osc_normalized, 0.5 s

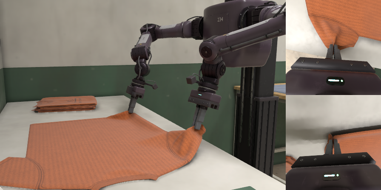R 466 -207 46, 30 0 -95, 0 100 0, 5. L 366 238 76, 32 5 -95, 15 -99 0, 3. Base. Camera 859 1048 341, -34 -93 -16, -94 34 0

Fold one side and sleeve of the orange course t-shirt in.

[0.111, 0.001, 0.143, 0.002, 0.199, 0.001, 0.88, 0.233, 0.002, 0.288, -0.023, 0.171, -0.076, 1.00, 0.000, 0.000, 0.000]
